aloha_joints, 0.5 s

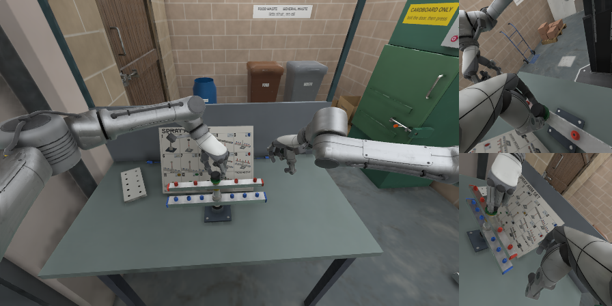R joints 63 71 -64 124 59 -58 47, 627 -210 242, 1 1 -100, 88 47 1, 29, tips 15 19 122, 17 81 123, 7 47 80, -11 43 71. L joints 84 37 -74 81 124 -71 -69, 634 14 211, 1 0 -100, 54 84 1, 16, tips 15 -28 134, 16 -73 135, 7 -48 68, -11 -47 60. Torso joints 779. Base. Head -4 37. Camera 144 -6 672, 80 -5 -60, -6 -100 0
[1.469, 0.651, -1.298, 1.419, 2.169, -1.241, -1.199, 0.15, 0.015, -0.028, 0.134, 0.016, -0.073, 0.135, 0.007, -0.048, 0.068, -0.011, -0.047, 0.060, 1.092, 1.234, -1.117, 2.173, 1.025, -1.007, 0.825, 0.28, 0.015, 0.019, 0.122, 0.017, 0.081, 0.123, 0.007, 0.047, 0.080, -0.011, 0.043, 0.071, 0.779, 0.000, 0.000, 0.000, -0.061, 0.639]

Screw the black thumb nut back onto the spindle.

[1.497, 0.445, -1.247, 1.116, 2.166, -1.709, -1.759, 0.16, 0.015, -0.028, 0.133, 0.016, -0.074, 0.135, 0.007, -0.048, 0.068, -0.011, -0.047, 0.060, 1.092, 1.232, -1.118, 2.175, 1.021, -1.009, 0.829, 0.28, 0.015, 0.019, 0.122, 0.017, 0.081, 0.123, 0.007, 0.047, 0.079, -0.011, 0.043, 0.071, 0.780, 0.000, 0.000, 0.000, -0.062, 0.639]
